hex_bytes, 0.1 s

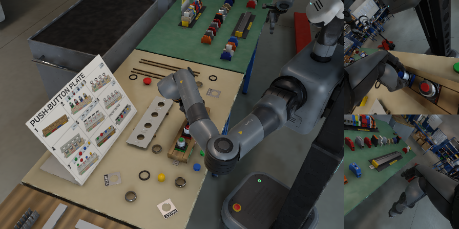R 509 838 1495, 0 100 0, 12 0 99, 96, tips 17 -13 122, 29 106 123, 6 107 125, -18 107 121. L 87 924 917, 0 100 1, -85 1 -52, 23, tips 17 -25 123, 25 -64 125, 6 -66 125, -14 -43 57. Base. Camera 991, 0 71 71, 100 0 0

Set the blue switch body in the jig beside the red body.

8008008008008008000008008008008008008008008008008008008007FF8027F0800800800C158008008008007E58008007E6800800800800800800800
